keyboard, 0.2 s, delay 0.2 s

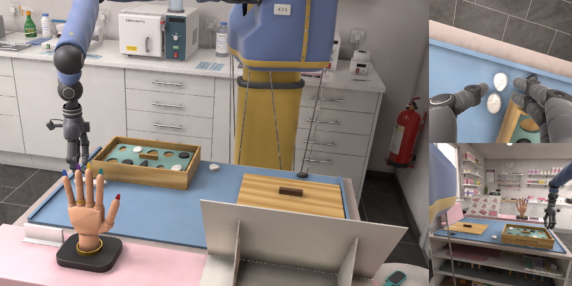R -431 705 1322, 1 100 0, -4 0 100, 41, tips 0 -33 176, 15 31 178, -15 31 178. Base. Camera 1629, 2 42 91, 100 -5 0

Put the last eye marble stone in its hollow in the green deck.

> d1 f2
